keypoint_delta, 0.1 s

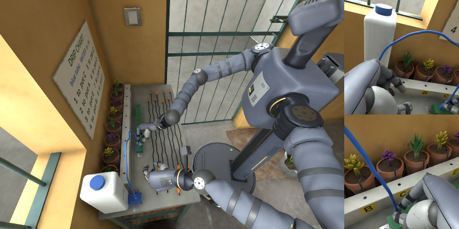R -127 687 404, -34 77 -53, -84 0 54, 0, tips 15 38 124, 16 53 126, 7 45 63, -11 43 56, -22 42 51. L -45 580 241, -35 65 67, 89 0 46, 9, tips 15 -30 124, 16 -64 125, 6 -44 74, -10 -41 66, -22 -39 59. Base. Camera 751, 4 75 66, 100 -6 0

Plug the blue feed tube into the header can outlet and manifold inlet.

R501498500503500497495500502t504530486i506468484m500500500r500500500l501500500 L500500500497500498505500502t500500500i500500500m499500500r500500499l501500500 B500500500
